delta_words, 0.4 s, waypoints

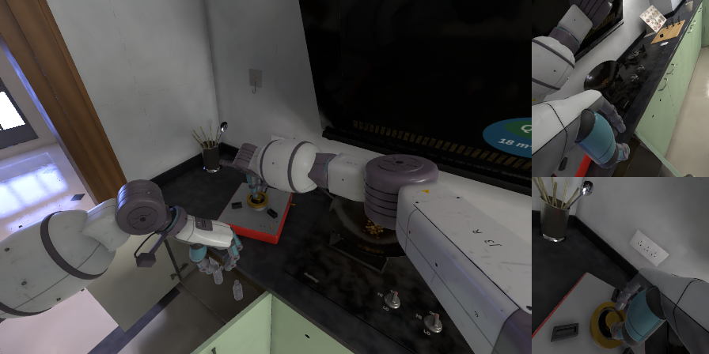R -34 614 748, 0 100 -1, 37 1 93, 26, tips 21 33 153, 30 78 154, 6 80 154. L -120 524 339, 0 100 0, -94 0 -35, 24, tips 22 -36 153, 30 -80 155, 6 -81 154. Base. Head 4 36. Camera 1547, 0 59 81, 100 0 0

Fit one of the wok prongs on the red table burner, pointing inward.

R right 76 up 53 near 50 tipaway 0 close 1t500503500i500502500m500500500 L right 1 down 1 near 1 tipaway 0 open 1t500500500i500500500m500500500 B500500500
